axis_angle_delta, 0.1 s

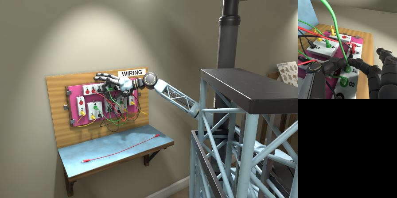R -573 693 1052, -98 -1 -21, -20 -14 97, 0, tips 0 -11 157, 30 94 176, 0 5 161, -30 95 176. Base. Camera -307 -419 1342, -1 96 -29, 100 0 -1

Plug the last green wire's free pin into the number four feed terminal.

position: 0.5 0.2 0.3; rotation: -0.10 0.71 -0.69 0.1; thumb: 0.0 0.9 -0.6; index: 0.0 0.8 -0.4; middle: 0.0 -1.6 -1.3; ring: 0.0 0.8 -0.4
